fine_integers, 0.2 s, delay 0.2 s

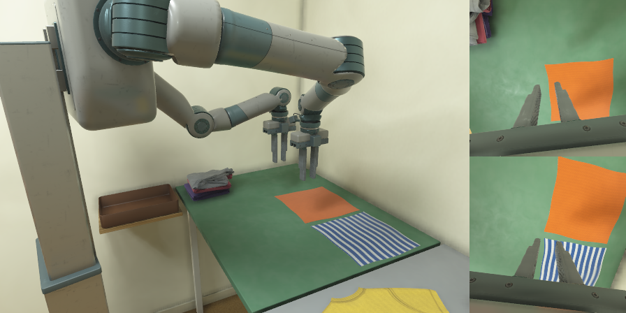R 668 -74 966, 0 0 -100, 98 -17 0, 32. L 710 128 966, 0 0 -100, 98 -18 0, 29. Base. Camera -124 -812 1414, 51 79 -33, 83 -55 -3
66807,-7368,96576,24060,20172,-2,3190,70978,12848,96568,24038,20132,-7,2923,0,0,0

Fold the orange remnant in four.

66916,-7385,91623,24057,20171,-25,3190,71075,12819,91735,24026,20136,1,2923,-9,-4,-5
